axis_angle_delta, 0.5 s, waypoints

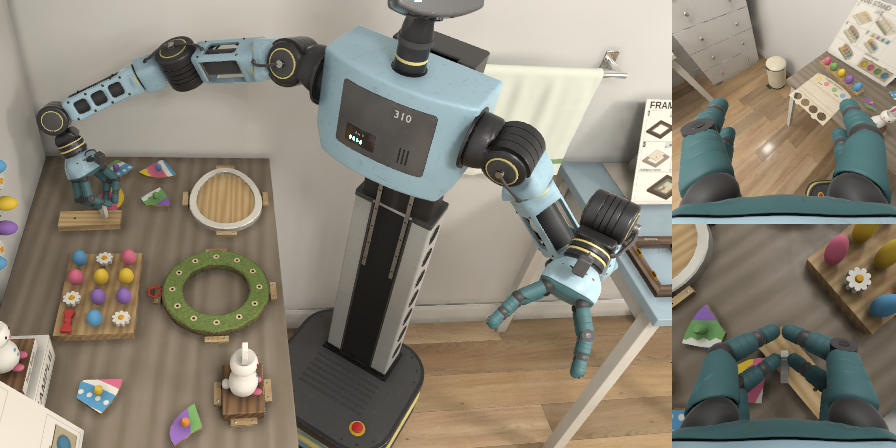R 325 -564 71, -1 54 -84, 100 1 0, 1, tips 18 -11 127, 19 6 125, -19 11 126, -19 -10 127. L 394 408 402, 82 -6 -57, -7 -100 1, 112, tips 19 66 131, 19 -66 131, -19 -66 131, -19 66 131. Base. Camera 1048 361 1110, -66 -30 -69, -51 85 12

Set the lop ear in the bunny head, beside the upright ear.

right position: 0.0 0.0 -2.0; rotation: -0.74 0.35 -0.57 0.3; gripper: 2.7; thumb: 0.0 -1.0 0.5; index: 0.0 1.6 0.6; middle: 0.0 1.1 0.5; ring: 0.0 -1.2 0.5
left position: 0.0 0.0 0.0; rotation: -0.37 -0.84 0.39 0.1
base: 0.0 0.0 0.0
